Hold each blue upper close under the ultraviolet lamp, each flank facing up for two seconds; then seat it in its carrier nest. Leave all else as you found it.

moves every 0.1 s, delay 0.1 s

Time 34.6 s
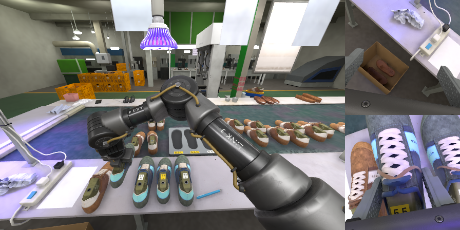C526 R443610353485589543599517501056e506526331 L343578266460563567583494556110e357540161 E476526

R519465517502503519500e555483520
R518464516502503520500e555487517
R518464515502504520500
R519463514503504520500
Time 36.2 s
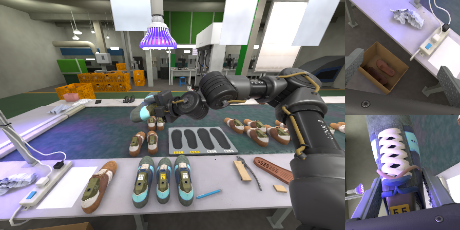C526 R476545367425523562527596497056e588521339 L343578266459563567583494556110e357540161 E476526

R522453491502503517500
R519459490502503515500
R513470492502502511500
R508480494502501507500e508496493
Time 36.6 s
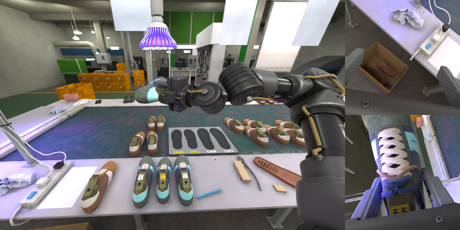C526 R485527364425504566504600499056e599522334 L343578266459563567583494556110e357540161 E476526

R504490498
R501496499
hold
hold
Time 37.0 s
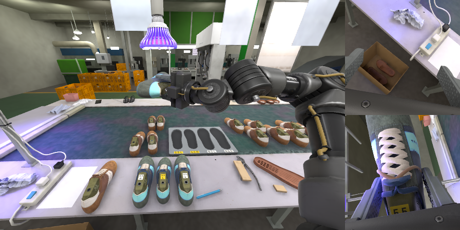C526 R486523363425500566500600500056e601520332 L343577266459563567583494556110e357540161 E476526

hold
hold
R500498499
hold
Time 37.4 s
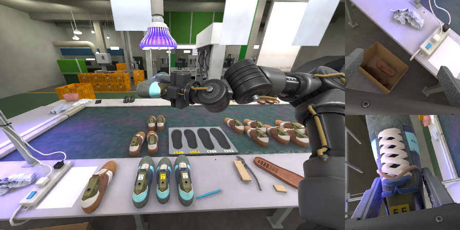C526 R486523363425500566500600500056e601520332 L343578266459563567583494556110e357540161 E476526

R500498499
hold
hold
hold
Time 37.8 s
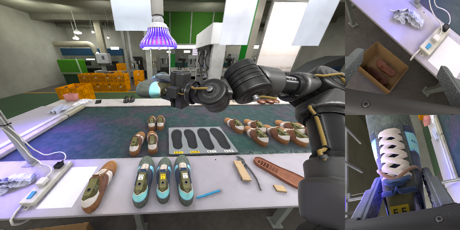C526 R486523363425500566500600500056e601520332 L343578266459563567583494556110e357540161 E476526

hold
hold
hold
hold
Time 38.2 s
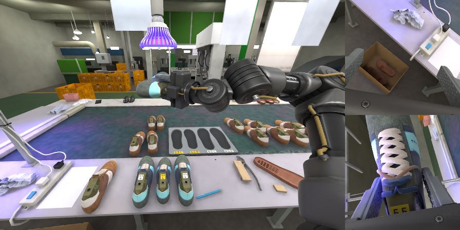C526 R486523363425500566500600500056e601520332 L343577266459563567583494556110e357540161 E476526

hold
hold
hold
hold
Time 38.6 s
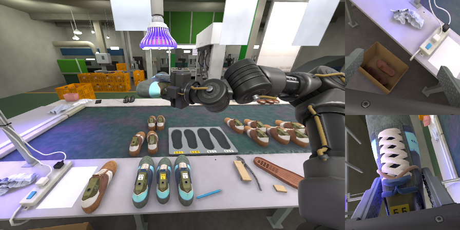C526 R486523363425500566500600500056e601520332 L343577266459563567583494556110e357540161 E476526

hold
hold
hold
hold
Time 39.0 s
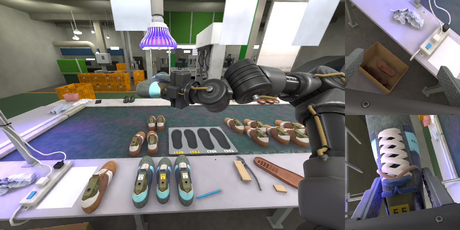C526 R486523363425500566500600500056e601520332 L343577266459563567583494556110e357540161 E476526

hold
hold
hold
hold
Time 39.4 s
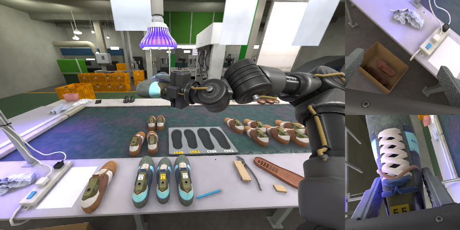C526 R486523363425500566500600500056e601520332 L343577266459563567583494556110e357540161 E476526

hold
hold
R500499499
R500505499504500498500
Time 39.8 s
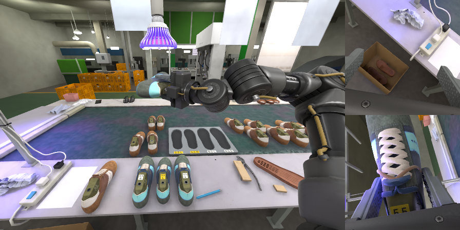C526 R486523363425500566500600500056e601520332 L343577266459563567583494556110e357540161 E476526

R500512499508500495500
R500517499511500491500
R501517499515500487500
R501511500524500480500
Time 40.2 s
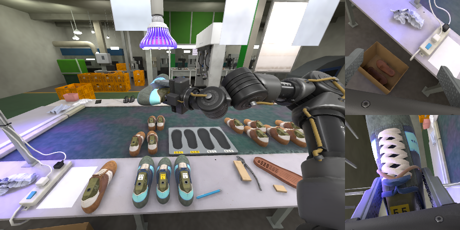C526 R486529362425500566510599512056e601523334 L343578266459563567583494556110e357540161 E476526

R500504499532500473500
R500500499538500468500e499501501
R500500499541500465500
R500500499541501465500
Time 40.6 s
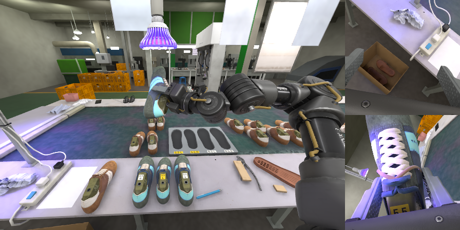C526 R486531362425500566546571553056e601527336 L343578266459563566583494556110e357540161 E476526

R501502500542501465500
R500500499542500464500e500503501
R501499500542500464500
R500497499542501465500
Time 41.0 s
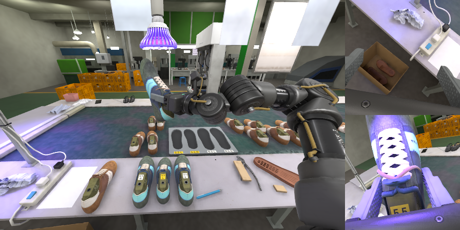C526 R486532362425500566566501575056e601528336 L343578266459563567583494556110e357540160 E476526

R500497499543501464500e499500501
R500497499542500465500
R500496500541500465500
R501497500540501466500
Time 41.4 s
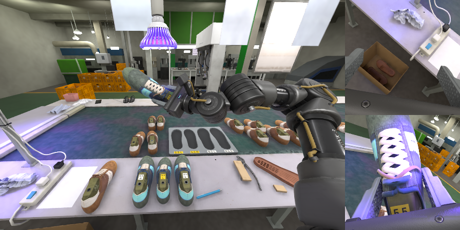C526 R486531362425500566546429553056e600529337 L343578266459563567583494556110e357540161 E476526

R501495499538501469500e499497500
R500490499528500477500
R500483499520500484500
R500480499514500489500
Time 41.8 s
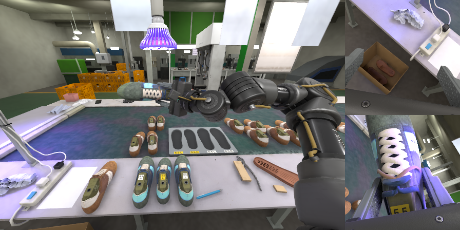C526 R486529363425500566511401512056e600528337 L343578266459563567583494556110e357540161 E476526

R500481499510500492500
R500487499505500496500
R500494499502500499500
hold
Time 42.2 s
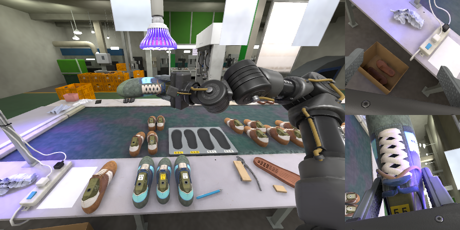C526 R486524362425500566500400501056e600524335 L343578266459563567583494556110e357540161 E476526

hold
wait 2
R500499499501500500500
hold
hold
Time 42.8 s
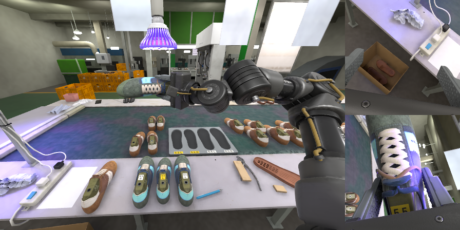C526 R486524362425500566500400500056e599524335 L343578266459563567583494556110e357540161 E476526

hold
R501498499
hold
hold
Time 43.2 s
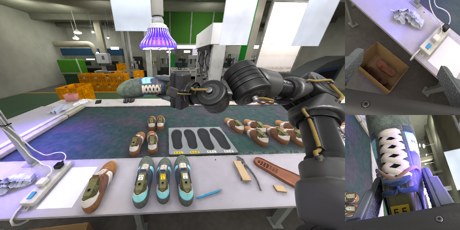C526 R486524362425500566500400500056e600524335 L343578266459563567583494556110e357540161 E476526

hold
hold
hold
hold
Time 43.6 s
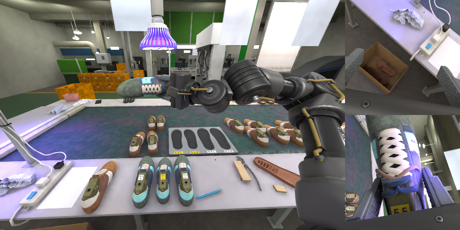C526 R486524362425500566500400500056e600524335 L343578266459563567583494556110e357540161 E476526

hold
hold
hold
hold
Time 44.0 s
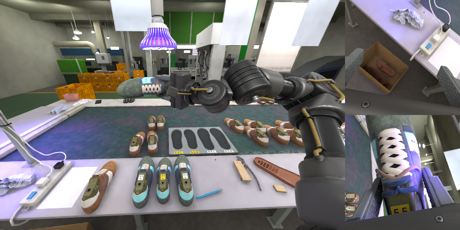C526 R486524362425500566500400500056e600524335 L343578266459563567583494556110e357540161 E476526

hold
hold
R501501501499501501500
R502504503497503502500
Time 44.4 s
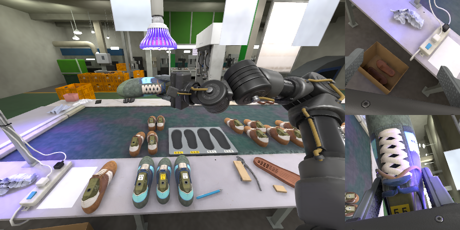C526 R486524362425500566500400500056e600524335 L343578266459563567583494556110e357540161 E476526

R504508506495505504500
R506511509493508505500
R508517513490510506500
R508519514488511507500
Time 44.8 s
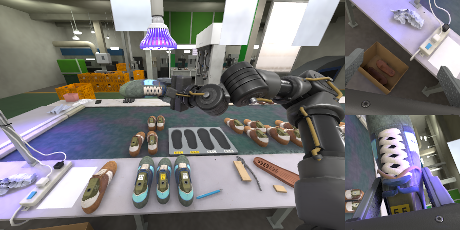C526 R488527365430502571505400507056e597523336 L343578266459563567583494556110e357540161 E476526

R510521515487512508500
R510520515488513508500e477477497
R511521516488513508500e476474494
R511522516488513508500e476472492
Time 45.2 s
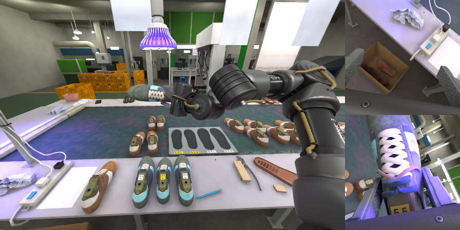C526 R492536371442508581518404522056e590516335 L343578266459563566583494556110e357540161 E476526

R512522515488513508500e477473492
R513522515487513507500e477476491
R513522516487513507500e479479491
R513522515488513508500e482483493
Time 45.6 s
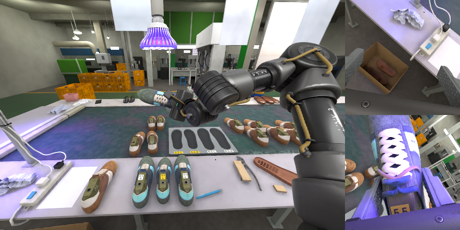C526 R496546378456518588534412535056e580505332 L343578266459563566583494556110e357540161 E476526

R514524515488512508500e485492497
R514523515488512508500e490500502
R515524515487512507500
R515524515487512507500
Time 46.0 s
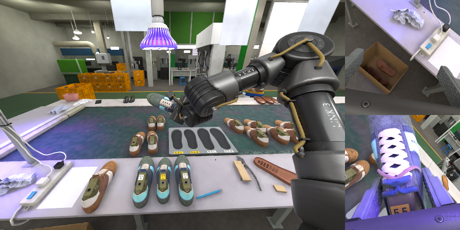C526 R502556385469529590550424542056e574502332 L343578266459563567583494556110e357540161 E476526

R515524515488513508500
R514525514488513508500
R514524514488512508500
R515524514488512508500
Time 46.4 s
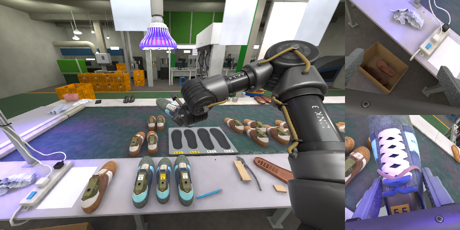C526 R508566391481543588565438544056e573506335 L343578266459563567583494556110e357540161 E476526

R516524515488512508500
R517525514488512508500
R517524514488512508500e506513506
R516524514488512508500e506513506
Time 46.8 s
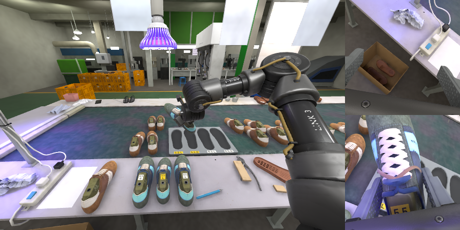C526 R514577397491557581579454541056e576513338 L343578266459563567583494556110e357540161 E476526

R516525514488512508500e507518508
R517525515488512508500e509521508
R519526515488512508500
R518525515489512508500
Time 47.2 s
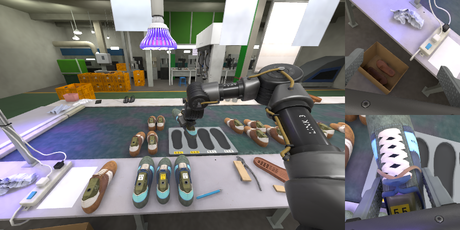C526 R521588404497571571590471533056e579520341 L343578266459563567583494556110e357540161 E476526

R519525514489512507500
R519525515488512507500
R519525515488512508500
R519525515489512508500
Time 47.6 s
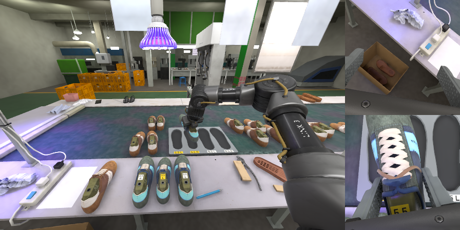C526 R529600410500582557597486520056e581527344 L343578266459563567583494556110e357540161 E476526

R518523513490511507500
R515518511492509506500
R510512508494506504500
R506507505496504502500
